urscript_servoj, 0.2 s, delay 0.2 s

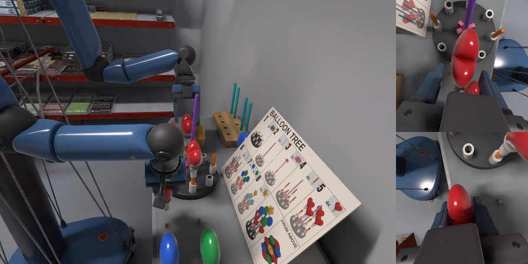R joints -6 15 82 20 -101 -100, 502 -99 131, -11 32 -94, 95 32 0, 39. L joints 11 6 102 25 -103 -75, 493 202 188, 14 -40 -91, -94 -33 0, 63. Torso joints 837. Base. Camera 644 -562 622, -12 84 -53, 98 17 6
servoj([-0.1024, 0.2560, 1.4364, 0.3410, -1.7573, -1.7455]) # right
rq_move(148) # right
servoj([0.1950, 0.1100, 1.7839, 0.4433, -1.8048, -1.3025]) # left
rq_move(84) # left
set_torso([0.837])
set_base([0.000, 0.000, 0.0000])

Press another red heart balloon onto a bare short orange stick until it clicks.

servoj([-0.2842, 0.2433, 1.6156, 0.3625, -1.8561, -1.5146]) # right
rq_move(155) # right
servoj([0.3471, -0.0103, 1.7662, 0.4403, -1.7434, -1.4959]) # left
